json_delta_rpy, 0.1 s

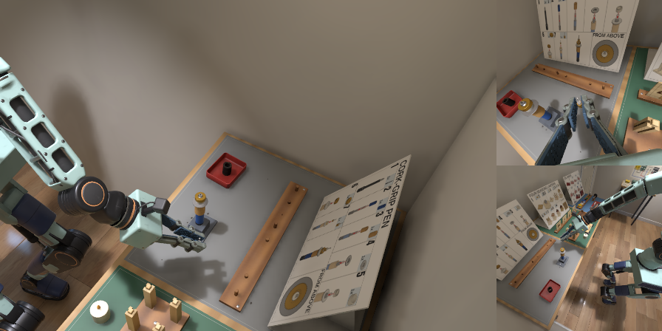R 648 8 124, 65 35 -68, 48 -88 0, 12. Base. Camera 828 -483 963, -12 66 -74, 95 29 11

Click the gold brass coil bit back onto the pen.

{"arm": {"position": {"x": -3.0, "y": 14.5, "z": 15.6}, "rotation": {"roll": -0.1, "pitch": 0.0, "yaw": 1.2}, "grip": 0.04}}
